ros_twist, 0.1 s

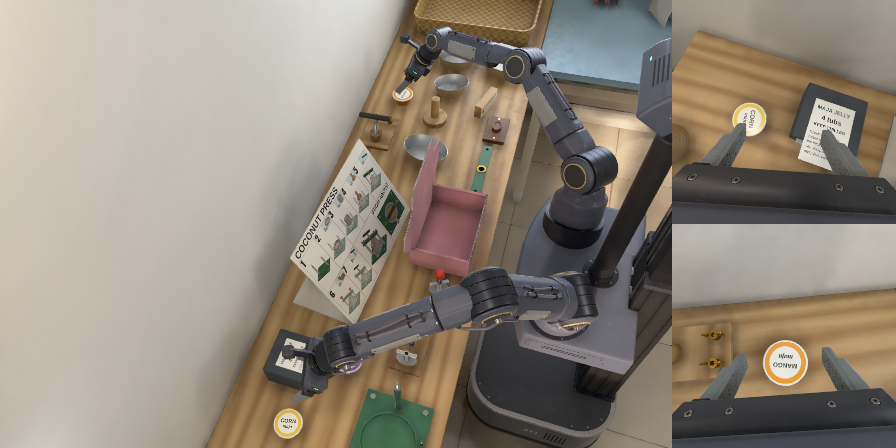R 676 -560 92, 53 0 -85, 0 -100 0, 90. L 604 544 155, 51 14 -85, 26 -97 0, 90. Base. Camera 227 937 1464, 28 -51 -81, -93 -34 -10

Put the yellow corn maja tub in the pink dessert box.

right_twist: {linear: {x: -0.001, y: 0.005, z: 0.000}, angular: {x: 0.00, y: 0.00, z: 0.00}}
right_gripper: {position: 0.089}
left_twist: {linear: {x: 0.048, y: 0.202, z: -0.107}, angular: {x: 0.00, y: 0.00, z: 0.00}}
left_gripper: {position: 0.090}
cmd_vel: {linear: {x: 0.000, y: 0.000}, angular: {z: 0.00}}
